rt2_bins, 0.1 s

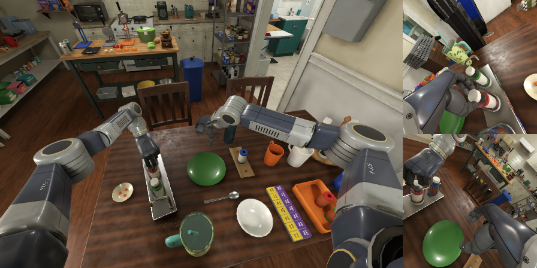R 573 -52 289, 0 0 -100, 85 53 0, 56, tips 15 11 125, 24 82 126, 6 83 126, -10 40 66, -22 39 60. L 539 197 184, 0 -6 -100, 88 47 -3, 23, tips 14 -27 124, 26 -66 125, 5 -62 125, -10 -43 56, -22 -42 51. Base. Camera 117 -5 778, 70 -5 -71, -7 -100 0

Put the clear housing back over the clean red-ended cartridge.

0 128 128 128 128 128 128 106 128 128 128 128 128 128 128 128 128 128 128 128 128 128 128 128 128 128 130 129 129 192 128 131 128 128 126 128 128 126 128 128 128 128 128 128 128 128 128 128
